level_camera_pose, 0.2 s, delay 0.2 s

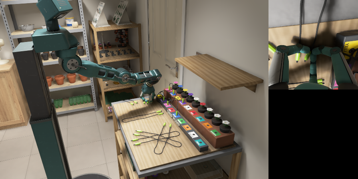R 75 795 1443, 9 99 5, 94 -6 -34, 6, tips 0 -19 137, 5 3 139, -7 4 139. Base. Camera 808, -2 43 90, 100 5 0
R519699611509599505594494466006t500500500i500500500m500500500 B500500500

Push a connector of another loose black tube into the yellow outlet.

R518700611508600505594494466000t500508497i489494491m510494492
